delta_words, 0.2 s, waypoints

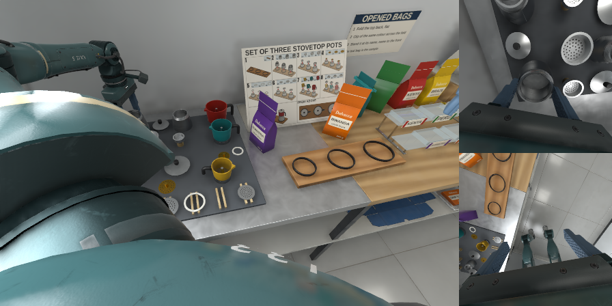R 356 160 199, 0 100 0, 71 0 -71, 110. L -347 431 589, 0 100 1, -16 1 -99, 67. Base. Head 45 47. Camera 537, 0 73 68, 100 0 0

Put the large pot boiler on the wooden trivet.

R right 0 L right 21 up 41 near 1 ccw 1 tipright 1 close 10 B500500500
